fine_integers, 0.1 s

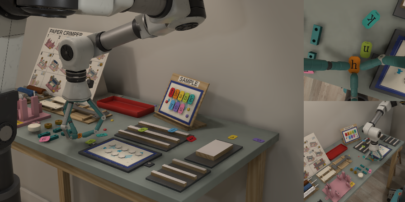R 377 80 5, 1 4 -100, -32 -95 -5, 18, tips 0 -16 168, 14 10 168, -12 6 166. Base. Camera -517 -753 510, 81 51 -29, 53 -85 0
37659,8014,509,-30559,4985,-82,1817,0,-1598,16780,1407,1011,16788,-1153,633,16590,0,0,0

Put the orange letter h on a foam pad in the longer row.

38956,611,1120,-29939,7891,-129,345,0,-1240,16618,1185,527,16585,-1175,677,16556,-7,8,0
